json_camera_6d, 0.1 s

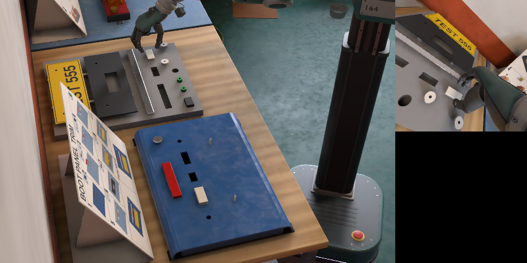R -162 -283 2071, -1 74 67, -96 18 -21, 38, tips 14 20 124, 24 73 126, 6 73 126, -10 41 66, -21 40 59. Base. Camera 1271, 1 -73 -68
{"arm": {"position": [-0.162, -0.283, 2.071], "rotation": [0.274, 0.649, -0.709, -0.962, 0.175, -0.212], "gripper": 0.038, "thumb": [0.014, 0.020, 0.124], "index": [0.024, 0.073, 0.126], "middle": [0.006, 0.073, 0.126], "ring": [-0.010, 0.041, 0.066], "little": [-0.021, 0.040, 0.059]}, "base": [0.000, 0.000, 0.000]}

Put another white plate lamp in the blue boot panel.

{"arm": {"position": [-0.161, -0.281, 2.074], "rotation": [0.274, 0.649, -0.709, -0.962, 0.175, -0.212], "gripper": 0.038, "thumb": [0.015, 0.020, 0.125], "index": [0.024, 0.073, 0.126], "middle": [0.006, 0.073, 0.126], "ring": [-0.010, 0.041, 0.065], "little": [-0.022, 0.040, 0.058]}, "base": [0.000, 0.000, 0.000]}
